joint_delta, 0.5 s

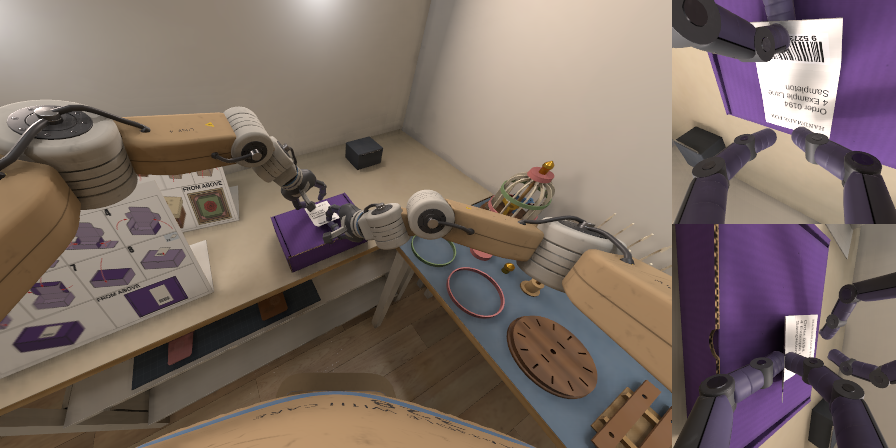R joints 64 17 -78 95 -36 -45 96, 511 14 904, 61 47 -64, 56 31 77, 0, tips 0 -6 145, 0 6 146. L joints 96 8 -110 65 -46 -2 92, 584 60 915, 43 -29 -86, -40 79 -47, 13, tips 0 15 146, 0 -14 146. Torso joints 498. Base. Head 0 49. Camera 101 0 1365, 66 0 -75, 0 -100 0

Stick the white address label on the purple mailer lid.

R501499500496500503500500t500511495i500487494 L456462489438529494480501t500501500i500500500
